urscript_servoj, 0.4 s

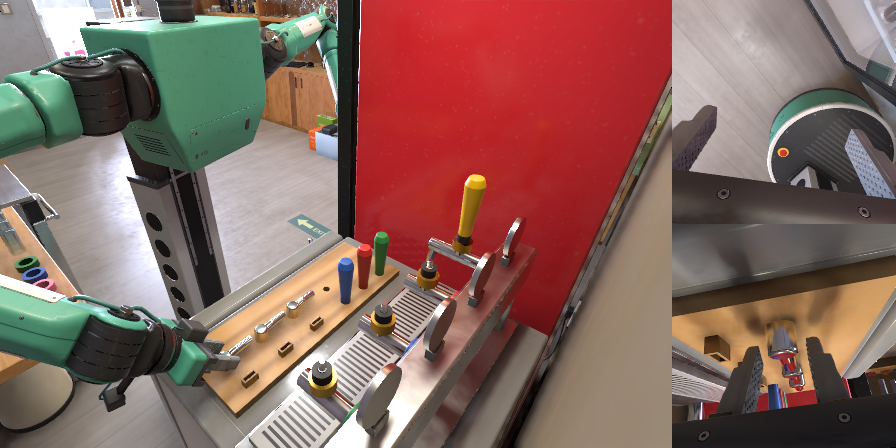R joints 80 88 -115 114 -55 39 -81, 414 -376 895, 16 65 -75, -97 24 1, 38. L joints 40 100 -91 130 -122 46 -109, 245 481 832, 1 -1 -100, 48 -88 1, 110. Torso joints 700. Base. Camera 780 -649 1431, -39 74 -55, 88 47 -1
servoj([1.4017, 1.5426, -2.0040, 1.9836, -0.9674, 0.6805, -1.4123]) # right
rq_move(168) # right
servoj([0.6912, 1.7532, -1.5941, 2.2687, -2.1326, 0.8099, -1.8997]) # left
rq_move(0) # left
set_torso([0.700])
set_base([0.000, 0.000, 0.0000])

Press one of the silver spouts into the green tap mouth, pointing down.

servoj([1.3830, 1.5280, -2.0114, 1.9705, -0.9546, 0.6578, -1.4361]) # right
set_base([0.000, 0.000, -0.0003])
